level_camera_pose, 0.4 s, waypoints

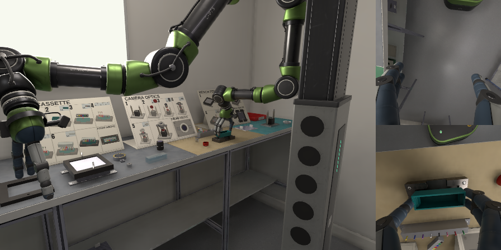R 208 330 1306, -9 99 6, -77 -3 -64, 92, tips 0 -54 145, 12 55 147, -12 55 147. L -322 213 447, 0 100 0, 75 0 -66, 126, tips 0 75 145, 12 -74 147, -12 -74 147. Base. Camera 379, 0 21 98, 100 1 0
R552582577491599506423497436092t500500500i500500500m500500500 L420553362500600500575500434126t500500500i500500500m500500500 B500500500

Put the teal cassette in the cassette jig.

R552584577491599506423497436077t500515500i500487501m500487501
